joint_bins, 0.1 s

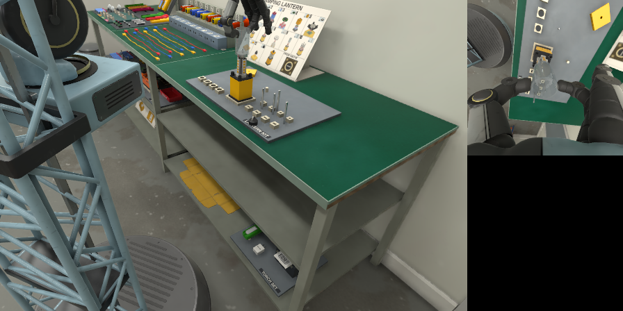R joints 16 21 -5 117 0 39 2, 601 -204 1041, 5 -4 -100, 92 -38 6, 42, tips 0 -35 158, 30 101 174, 0 30 160, -30 94 176. Torso joints 536. Camera -335 -523 1288, 75 27 -60, 36 -93 2

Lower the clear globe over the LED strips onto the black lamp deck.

128 130 128 128 128 126 128 46 128 128 128 128 128 128 128 128 128 128 128 128 128
